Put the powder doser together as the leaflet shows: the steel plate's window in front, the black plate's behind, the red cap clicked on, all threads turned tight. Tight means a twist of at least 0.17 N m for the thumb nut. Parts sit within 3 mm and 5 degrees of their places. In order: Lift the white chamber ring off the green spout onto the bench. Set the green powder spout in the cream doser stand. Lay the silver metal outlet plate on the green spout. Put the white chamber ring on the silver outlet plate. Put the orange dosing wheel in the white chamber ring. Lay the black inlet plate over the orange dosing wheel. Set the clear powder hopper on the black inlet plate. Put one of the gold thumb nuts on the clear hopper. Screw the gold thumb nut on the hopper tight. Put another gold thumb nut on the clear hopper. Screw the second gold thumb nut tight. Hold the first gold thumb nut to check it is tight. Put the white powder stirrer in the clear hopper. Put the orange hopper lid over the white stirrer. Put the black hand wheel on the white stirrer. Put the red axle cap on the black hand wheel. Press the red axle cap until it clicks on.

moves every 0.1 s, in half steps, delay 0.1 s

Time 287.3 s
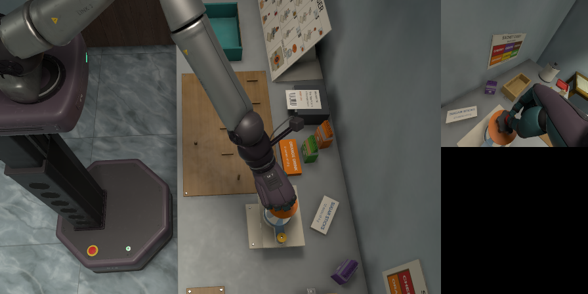C565 R547720318525596508539498408000t515540624i517555625m506544574r490540566l478539560e477609382

Rt499495502
R500522500
R500514500t499494502
R500504500
R500496500t499493502
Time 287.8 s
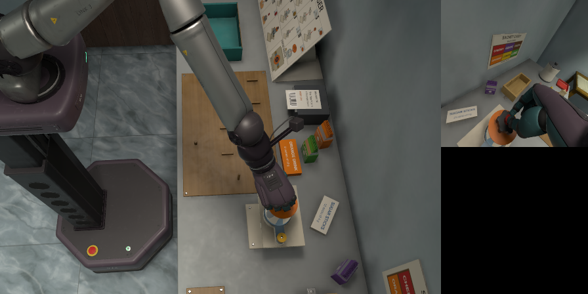C565 R547720318525596509540498408000t515540624i516556625m506544574r490540566l478539560e477609382

R498488501t499486502i499506500
R497486502t500479501i499511500
Rt500486500
Rt501496499
Rt501503499
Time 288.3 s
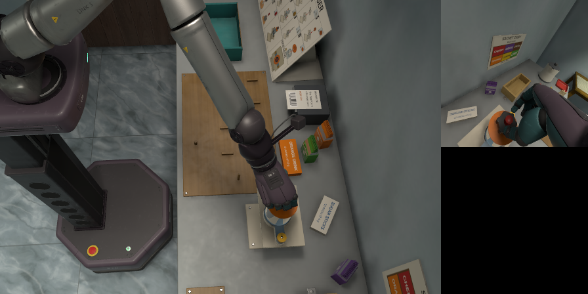C565 R547718318525597509540498408019t515521625i515566625m506544574r490540566l478539560e476608383

Rt500505499
R499500498
R499508498
R499516498
R499522498
R499522498
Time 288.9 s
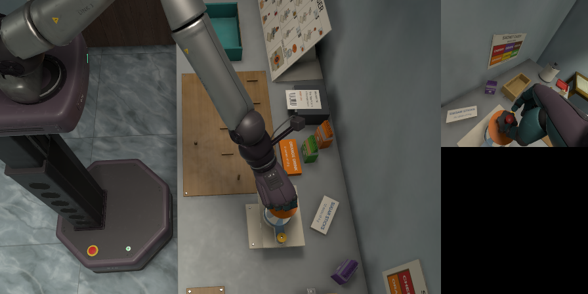C565 R547720318525597509540498408015t515526624i515567625m506544574r490540566l478539560e477609383

R497514499
hold
hold
R497500499t500504500i500495500
hold
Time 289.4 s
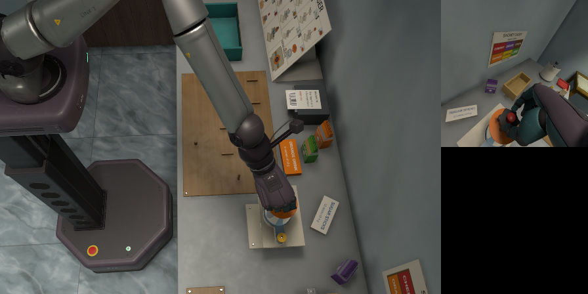C565 R547722318525596509540498408015t515526624i515567625m506544574r490540566l478539560e478611382

Rt500504500i500495500
Rt500504500i500494500
Ri501494500
Rt500504500i500498500
Rt500504499i501494498
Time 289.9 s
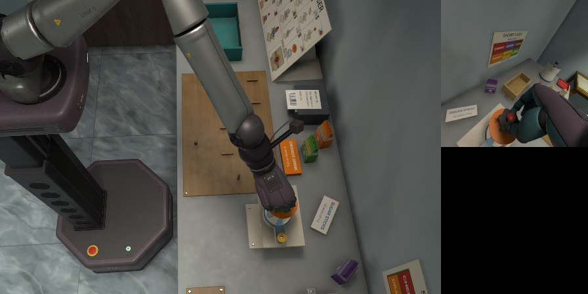C565 R547722318525597509540498408006t515531625i515561626m506544574r490540566l478539560e478611382

Rt501513496i502486495m500500497r500500498l501500498
Rt502520493i504478491r500500497
Rt502521492i504477490m500500497l501500497
Rt502522492i504476490m500500497r500500497
R498496501m500500497r500500497l501500497
R500494500t502521492m500500497
R500494500t503522492m500500497r500500497l500500498
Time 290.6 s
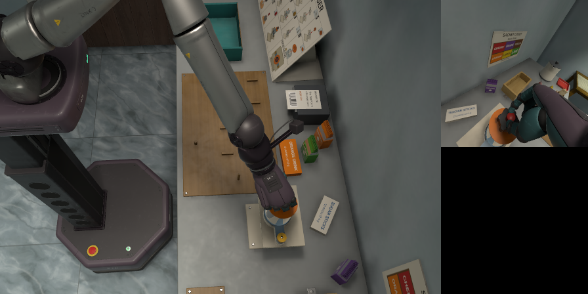C565 R547722318525597509539498408003t515533624i521559626m506544569r490540561l479539555e478611382

R500492500t505521492m500500497l500500498
hold
Rt506522492m500500497r500501498l500501498
hold
hold
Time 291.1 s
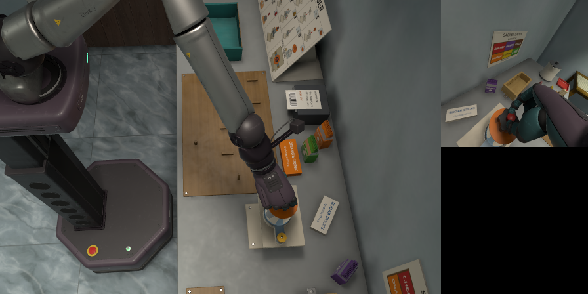C565 R547722318524597509539498408003t514533624i521559626m506544565r490541558l479540553e478611382

R497496499t507522492m500501498r499501498l500501499
R497500499t506517495i498481492m500501499r500501499
Rt502506499i499494498
Rt500499500i501501500m500499501r500499501l500499501
Rt500497500i503503500r500499501
R498500501t500495500i501505500
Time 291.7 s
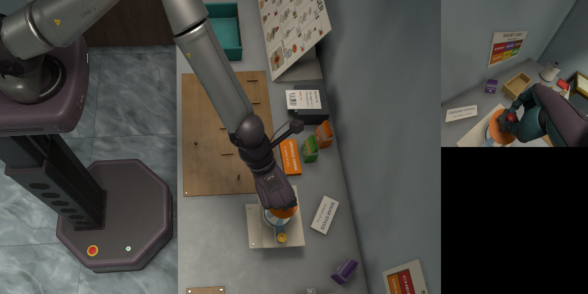C565 R547722318525596509540498408006t514531624i521560626m506544563r490541557l478541552e478611382

Rt500492500i498509500m500499505r500500503l500500503
Rt501495500i496507500m500500506r500500504
Rt501498500m500500508l500499503
R494496497502500499500i497500499m500500506r499501504l500500502
R482486492504500495500i497500499m500500504r500501504
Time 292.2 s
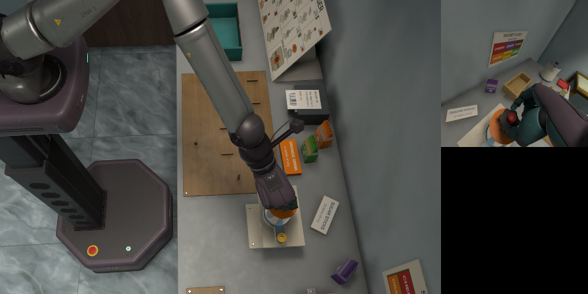C565 R547722318525596509540498408017t515525624i517569626m506543571r490541561l478540555e478611382

R467474487506500487500l501500502
R446460478510500478500i499500500m500501501r500500502
R432454470514500469500t500494500i500506500r500499501
R424450465516500463500t500489500i500511500m500500501l500500502
R425452467518498459500r500499501
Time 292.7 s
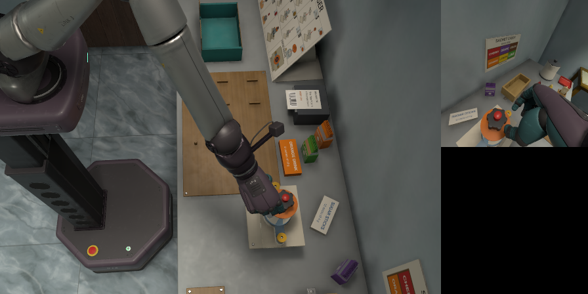C565 R540717315535593513539499408017t515524624i515570625m506544574r490541565l479539558e470598365

R429456470518498459500e399464339
R436462473520498458500
R442468476518498459500
R448474479517500462500
R458482483514500469500
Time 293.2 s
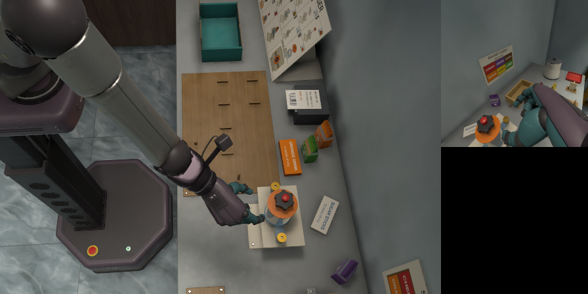C565 R526707308562575525539498408033t515514624i515580625m506543574r490540566l478540559e450590332

R471488489512500477500
R484494496
R492496498503498494500
hold
hold
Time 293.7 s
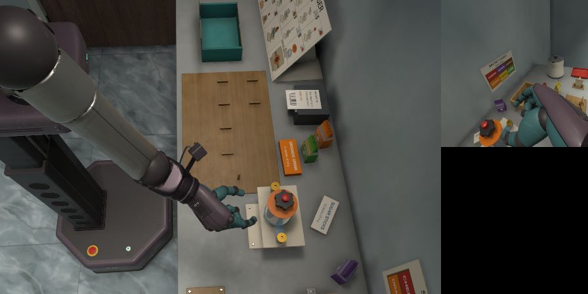C565 R521705306571564529539499408033t515514624i515580625m506543574r490540566l478540559e442592321

R498498501
hold
hold
hold
R498498504
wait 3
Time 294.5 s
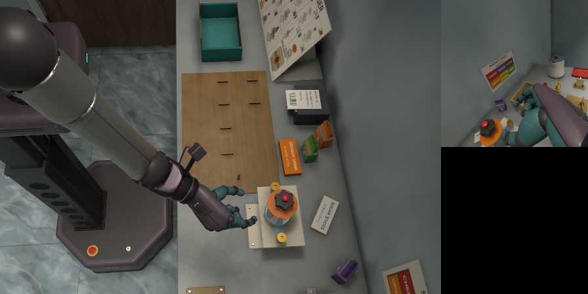C565 R522705307571564530540499408033t515514624i515580625m506543574r490540566l478540559e442592321

hold
hold
hold
hold
hold
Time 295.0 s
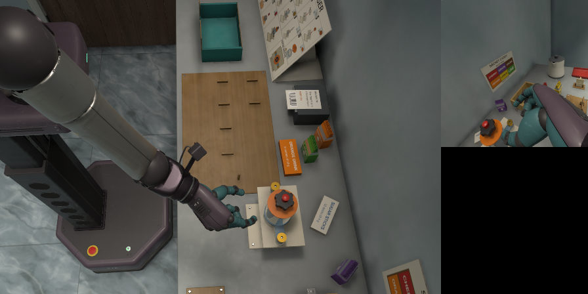C565 R521705307571564530540499408033t515514624i515580625m506543574r490540566l478540559e442592321

hold
hold
